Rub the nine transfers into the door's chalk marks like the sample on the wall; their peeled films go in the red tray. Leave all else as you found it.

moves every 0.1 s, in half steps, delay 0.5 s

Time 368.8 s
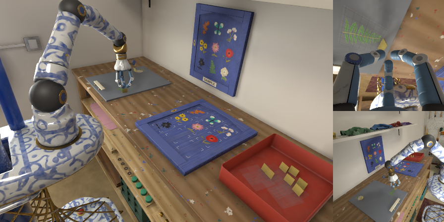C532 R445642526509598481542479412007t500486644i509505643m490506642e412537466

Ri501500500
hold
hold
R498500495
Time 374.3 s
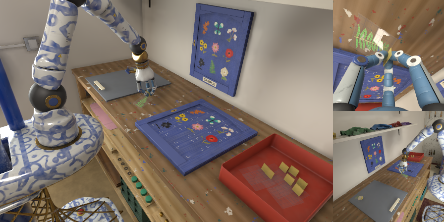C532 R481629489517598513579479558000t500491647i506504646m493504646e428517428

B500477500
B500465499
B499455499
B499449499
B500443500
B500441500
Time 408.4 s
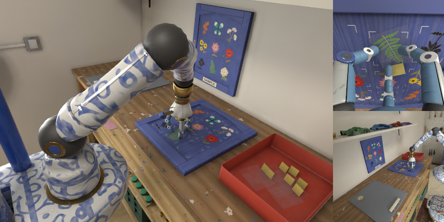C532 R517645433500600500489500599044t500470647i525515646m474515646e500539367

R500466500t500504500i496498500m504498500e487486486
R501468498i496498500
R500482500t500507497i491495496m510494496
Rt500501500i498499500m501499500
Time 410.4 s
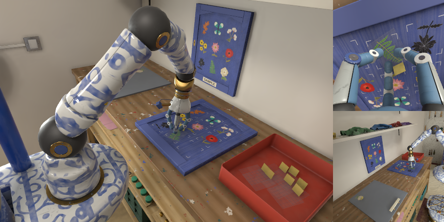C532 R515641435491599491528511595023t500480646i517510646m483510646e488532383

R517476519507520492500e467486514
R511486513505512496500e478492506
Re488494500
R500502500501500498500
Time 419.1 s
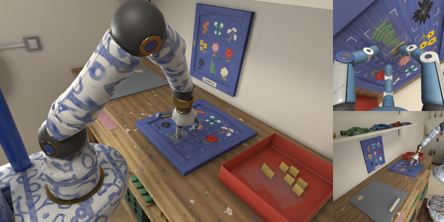C532 R521639428510593536542463583044t500470646i526515647m475514646e488528351

R497512505503474529500
R495510509503476524500
R494508511500480521500
R495508513499480518500
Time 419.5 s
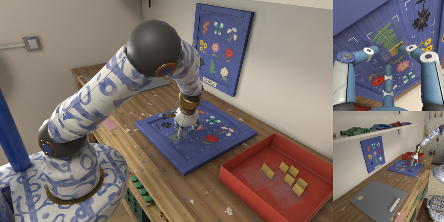C532 R520640428488592537533468589043t500470647i526515647m475515646e500540341

R494508515497480514500
R491506516491476500500
R490504515486476483500
R492506511485482473500
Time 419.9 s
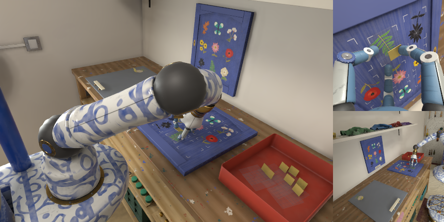C532 R519642429468588535523472593043t500470647i526515647m475515646e509554340

R497506505484488471500
R499506502486490472500
R496506503486490472500
R496508503487492470500
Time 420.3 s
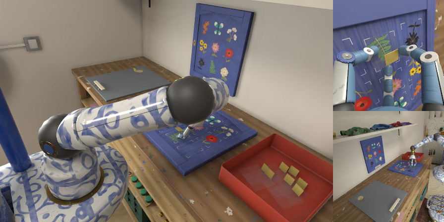C532 R517642432458587525510477597043t500470647i526515647m474515646e512556349

R495508502487494470500e466456536
R495508502487494470500e465460538
R495508502487496474500e469466536
R496506503493498485500
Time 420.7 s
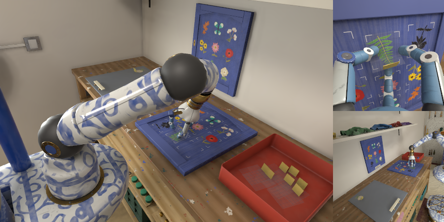C532 R517643432475596512497487599043t500470647i526515647m474515646e507547357

hold
hold
hold
R501504498t500504500i497498500m503498500
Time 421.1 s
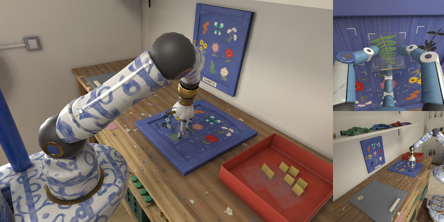C532 R517645432496600502490498599043t500470647i526515647m474515646e501540365

R504506497t500505500i496498500m504498500
R504506500500502500500t500505500i496497500m504498500
R505504503t500505500i496497500m504498500
R504502505500502500500t500505500i496498500m504498500
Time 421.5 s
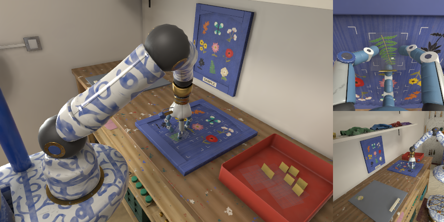C532 R517645433500600500489500599043t500470647i526515647m474515646e501539366

R504502505500502500500t500505500i496498500m504498500
R504502505t500505500i495498500m504498500
R505502503500502500500t500505500i496498500m504498500
R505502503t500505500i496497500m504497500
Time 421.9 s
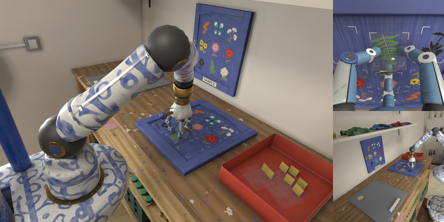C532 R518646433500600500490500600033t500476647i522512647m478512647e501540366

R504502505500502500500t500505500i496497500m504497500
R504502505t500505500i496497500m504497500
R504502505t500505500i495498500m505498500
R504502502t500505500i495498500m505498500
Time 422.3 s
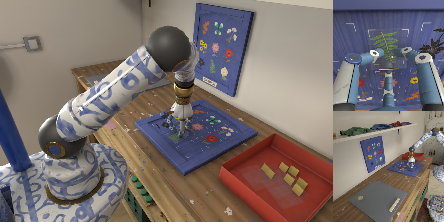C532 R519645433500600500492500600021t500483647i516510647m483510647e501540367

R502502501t500505500i495497500m505497500
Rt500505500i494497500m505497500
Rt500505499i493497499m501499499
Rt500501499m502498499
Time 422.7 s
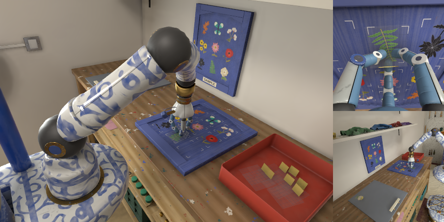C532 R520645434500600500492500600011t500488647i512507647m487507647e502541367

Rt500508495i489495492m513492492
Rt500516491i480489485m522487485
Rt500521486i474486478m528484478
Rt500520487i475486480m526485479
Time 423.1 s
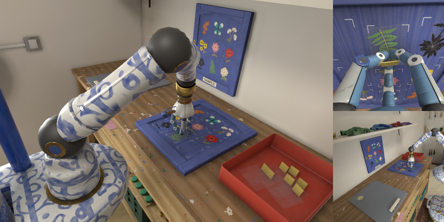C532 R520645434500600500492500600003t500493647i509504648m490506648e502541368

hold
Ri475487480m525484480
hold
hold
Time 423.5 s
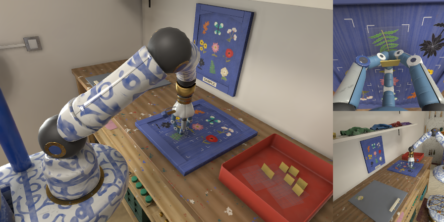C532 R520645434500600500492500600000t500495646i507503646m493505647e502541368

R498502499500506500500
R499502497500512500500
R497502496500516500500
R499502497499516502500
R501504498495510509500m525483479
R504506502490504518500
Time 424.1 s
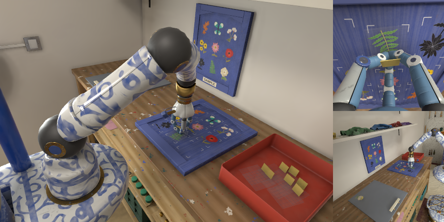C532 R520645434500600500494500600000t500495646i507503646m493505646e502541368

R507508504485500524500i474488480
R507508504482500529500
R506508506480500532500
R507510504481500531500i475487480m525484480
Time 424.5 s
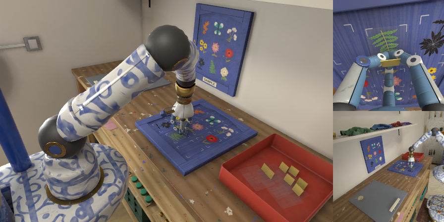C532 R519645434499600499503501600000t500495646i507503646m493505646e502541368

R504510502487498520500
hold
hold
hold
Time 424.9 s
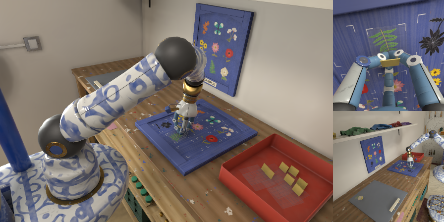C532 R520646434481597488503512599000t500495645i507503646m493505646e508551374

R498510499
hold
hold
hold
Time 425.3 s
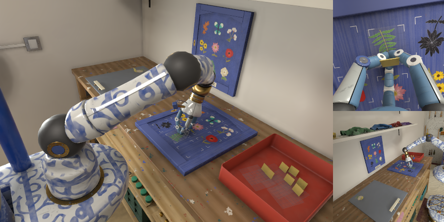C532 R520646434469593481500520598000t500495645i507502646m494505645e510557377

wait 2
R498510499500492500500
R498510499500482500500
R498510499500478500500
R498510499500478500500
R498510499500480500500e501504503
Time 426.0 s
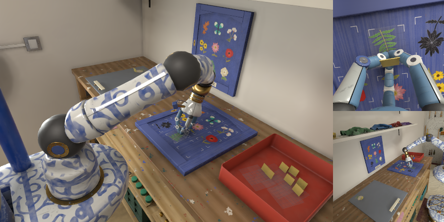C532 R520646434470593481500520598000t500495645i507502646m494505645e510556377

R498510499500482500500
R498510499500488500500
hold
hold
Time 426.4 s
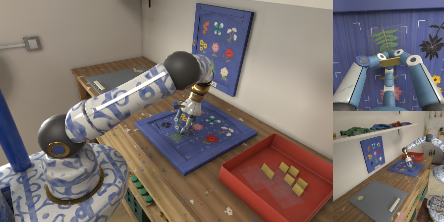C532 R520646434472593477487520597000t500495645i507502646m494505645e510557379

R499504497
R499498497501500498500
R496492498502500496500
R495486497504504493500
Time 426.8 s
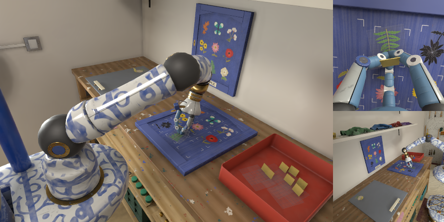C532 R520646434474593475479520596000t500495645i507502646m494505645e510558379

R494482494509510487500m525483479
R492484493515516481500
R490484492518518476500
R489486494521520475500
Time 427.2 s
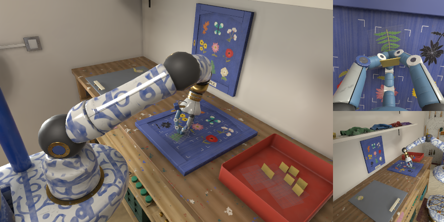C532 R520644434475594476479519596000t500495645i507502646m494506646e510556379

R489484494521520475500
R490486492519518478500e457444463
R494494494512512486500
hold
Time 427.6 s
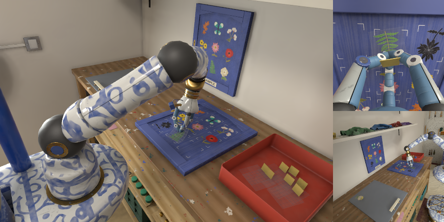C532 R519641433485598486491512599000t500495645i507502646m494505646e505546372

hold
R500502500
R498500499
R495492497
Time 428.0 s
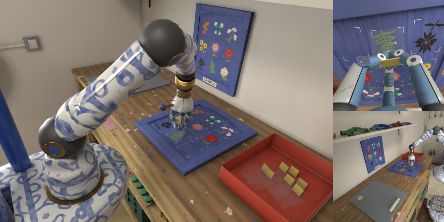C532 R517638432500600500504500600000t500495645i507502646m494505646e497536365

R488486493
R485484490i475487481
R483486489
R482486488
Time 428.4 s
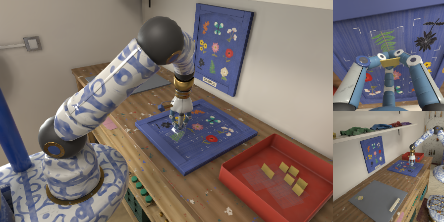C532 R517638432500600500504500600000t500495645i507502646m494505646e497535365

R481480489
R482456490500498500500
R492428489498494499500
R512420474498494499500e463472464
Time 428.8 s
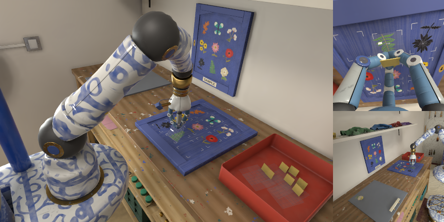C532 R515635430500600500504500600000t500495645i507502646m494505646e494532363

R536430460499494502500e474482456
R561460442e488494455
R574486431e502506455
R581502423e509512455
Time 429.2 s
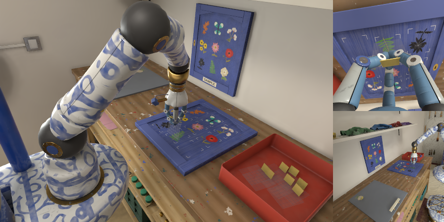C532 R512623428501600500501500600000t500495645i507502646m494505646e487527359

R583504423e511514458
R581504423e512516461
R580504425499500497500m525483478e513518464
R580504425t500518488e515520465
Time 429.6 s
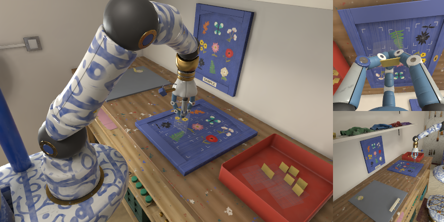C532 R522615417500600500500500600000t500495645i507502646m494505646e485525350

R581504423
R581504423
R580504425
R580504425i475488481
